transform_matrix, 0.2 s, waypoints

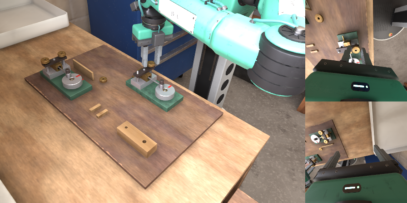R 573 -368 285, 0 0 -100, 0 -100 0, 110. L 388 59 97, 1 -1 -100, -96 29 -1, 33. Camera 849 528 518, -53 -52 -67, -73 68 5
right matrix: 1.000 0.000 -0.002 0.573 0.000 -1.000 0.000 -0.368 -0.002 0.000 -1.000 0.285; gripper: 0.110
left matrix: -0.290 -0.957 0.006 0.388 -0.957 0.290 -0.008 0.059 0.006 -0.008 -1.000 0.097; gripper: 0.033

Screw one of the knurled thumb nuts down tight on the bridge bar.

right matrix: 1.000 0.000 -0.002 0.574 0.000 -1.000 -0.001 -0.367 -0.002 0.001 -1.000 0.284
left matrix: -0.306 -0.952 0.005 0.387 -0.952 0.306 -0.010 0.060 0.007 -0.008 -1.000 0.097; gripper: 0.000
